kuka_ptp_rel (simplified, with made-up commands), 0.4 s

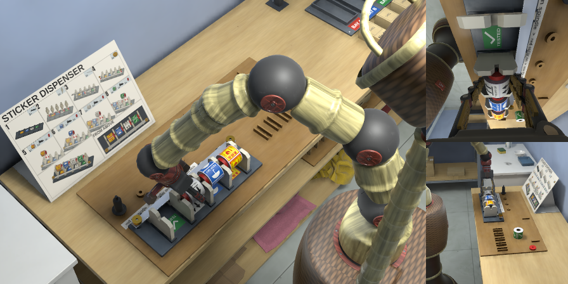R joints -26 20 29 96 -27 51 142, 511 126 93, -4 -41 -91, 100 -10 0, 64. Torso joints 249. Base. Camera -102 821 1492, 38 -49 -79, -80 -60 -1

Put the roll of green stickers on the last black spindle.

GRIP(70.2)
